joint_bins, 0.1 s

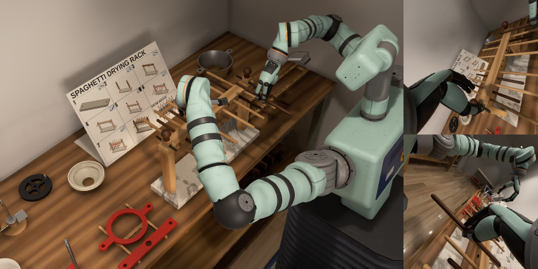R joints 97 45 -51 113 125 -78 24, 365 53 324, 0 10 -99, -1 99 10, 5, tips 13 33 105, 19 51 107, 2 51 107. L joints 80 104 -39 109 140 -90 31, 440 332 386, 0 0 -100, -87 50 0, 35, tips 12 -16 105, 18 -63 105, 4 -63 105. Torso joints 221. Base. Camera -174 992 1250, 45 -53 -72, -76 -65 1

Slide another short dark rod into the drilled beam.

124 123 122 134 114 134 134 0 128 128 128 128 128 128 128 128 128 128 128 128 128 128 128 128 109 128 128 128 128 128 128 128 128 128 128 128 128 128
